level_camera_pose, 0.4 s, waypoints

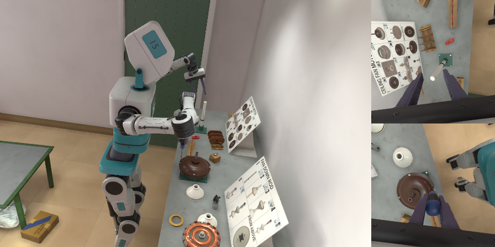R 79 813 1279, 1 100 0, -86 1 51, 29. L 180 704 1712, 39 91 10, -92 39 3, 55. Base. Camera 1024, 5 48 87, 99 -11 0
R520703570501600500414501551029 L545676678539591510408539503055 B500500500

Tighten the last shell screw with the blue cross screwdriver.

R520705570500600500486500599000
